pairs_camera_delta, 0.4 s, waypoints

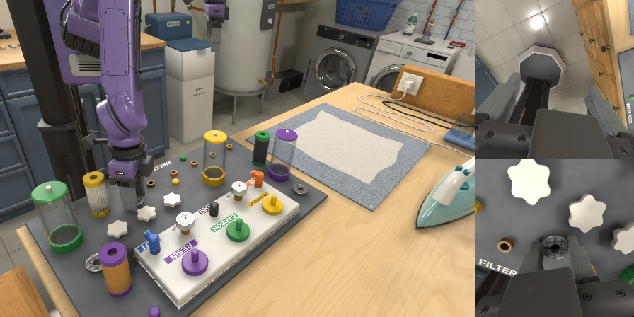R -234 90 688, -9 82 56, -8 55 -83, 38. L -83 -383 1013, -9 82 56, 22 57 -79, 94. Base. Camera 509, 8 -82 -56

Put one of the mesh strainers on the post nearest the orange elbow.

R: position x=+58 y=-31 z=-26 grip=-5 | L: position x=+0 y=+0 z=+0
